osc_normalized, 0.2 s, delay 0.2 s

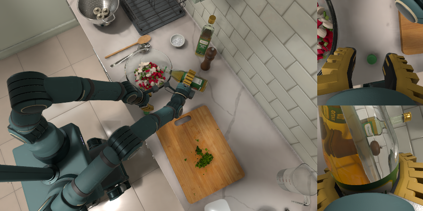R 795 124 141, 79 62 -1, 7 -8 99, 61. L 555 93 140, 41 -7 -91, -29 -95 -6, 42. Camera 442 -224 1087, 15 28 -95, 89 -45 1

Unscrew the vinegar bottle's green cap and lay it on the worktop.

[0.001, 0.002, 0.011, -0.010, -0.010, -0.001, -0.19, 0.000, 0.000, 0.000, 0.000, 0.000, 0.000, 0.06]
